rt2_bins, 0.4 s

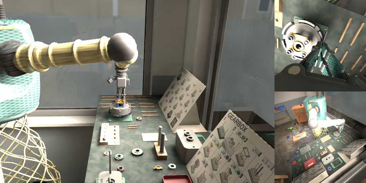R 618 -221 94, -1 0 -100, 46 89 0, 4. Base. Camera -70 -1436 640, 52 79 -33, 84 -54 3

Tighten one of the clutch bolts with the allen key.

0 128 128 135 128 128 128 255 128 128 128
